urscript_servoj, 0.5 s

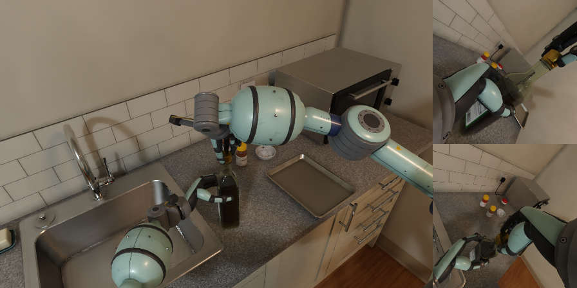R joints 116 -13 -93 47 -102 116 -72, 592 55 1201, 0 -1 -100, 53 -85 1, 29, tips 15 25 125, 24 69 126, 5 68 125, -10 43 56. L joints 84 42 -97 78 0 43 164, 594 54 1067, -47 -87 -16, -88 47 0, 57, tips 15 -10 124, 20 -81 125, 4 -82 125, -12 -81 121. Torso joints 400. Camera 107 365 1678, 69 -40 -61, -54 -84 -6
servoj([2.0233, -0.2302, -1.6233, 0.8208, -1.7736, 2.0308, -1.2562]) # right
rq_move(179) # right
set_thumb([0.015, 0.025, 0.125]) # right
set_index([0.024, 0.069, 0.126]) # right
set_middle([0.005, 0.068, 0.125]) # right
set_ring([-0.010, 0.043, 0.056]) # right
servoj([1.4694, 0.7301, -1.6983, 1.3682, -0.0061, 0.7570, 2.8661]) # left
rq_move(105) # left
set_thumb([0.015, -0.010, 0.124]) # left
set_index([0.020, -0.081, 0.125]) # left
set_middle([0.004, -0.082, 0.125]) # left
set_ring([-0.012, -0.081, 0.121]) # left
set_torso([0.400])

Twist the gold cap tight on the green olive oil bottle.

servoj([2.0147, 0.0677, -1.5490, 1.2967, -1.8083, 1.6617, -1.7257]) # right
rq_move(143) # right
set_thumb([0.015, 0.018, 0.124]) # right
set_index([0.024, 0.075, 0.125]) # right
set_middle([0.006, 0.075, 0.125]) # right
set_ring([-0.010, 0.041, 0.065]) # right
servoj([1.4696, 0.7295, -1.6989, 1.3646, -0.0063, 0.7599, 2.8667]) # left
rq_move(143) # left
set_thumb([0.016, -0.030, 0.122]) # left
set_index([0.020, -0.071, 0.124]) # left
set_middle([0.004, -0.075, 0.124]) # left
set_ring([-0.012, -0.079, 0.121]) # left
